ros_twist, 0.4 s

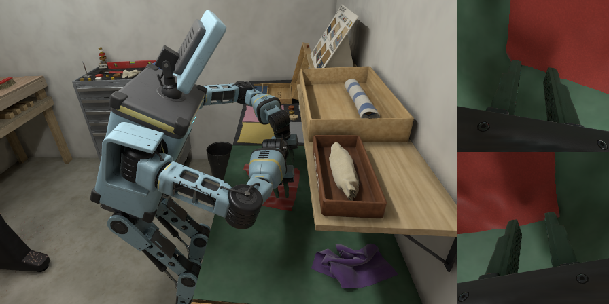R 489 -28 61, 15 -1 -99, 98 -14 15, 27. L 524 211 61, 21 0 -98, -96 16 -21, 26. Base. Camera 463 -976 833, -15 84 -52, 99 13 -8

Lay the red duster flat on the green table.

right_twist: {linear: {x: 0.046, y: -0.010, z: -0.055}, angular: {x: 0.01, y: 0.30, z: 0.00}}
right_gripper: {position: 0.024}
left_twist: {linear: {x: 0.050, y: -0.011, z: -0.054}, angular: {x: 0.02, y: 0.40, z: 0.00}}
left_gripper: {position: 0.023}
cmd_vel: {linear: {x: 0.000, y: 0.000}, angular: {z: 0.000}}
